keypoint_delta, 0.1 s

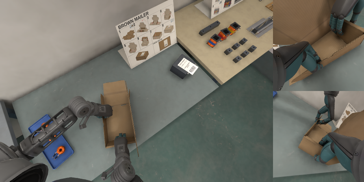R -86 792 -9, 0 100 1, -18 -1 98, 29, tips 16 32 123, 21 75 126, 4 76 125, -13 77 121. L -181 778 147, -20 98 -3, -96 -20 -18, 0, tips 15 -31 123, 20 -42 123, 3 -44 123, -12 -44 120. Base. Head 26 69. Camera 1618, 0 93 36, 100 0 0

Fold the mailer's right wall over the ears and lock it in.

R500499499498501509502501490t500505499i500492499m500498500r500499500 L499505499499499499499499499t503470488i499512494m502505497r500502499 B500500500
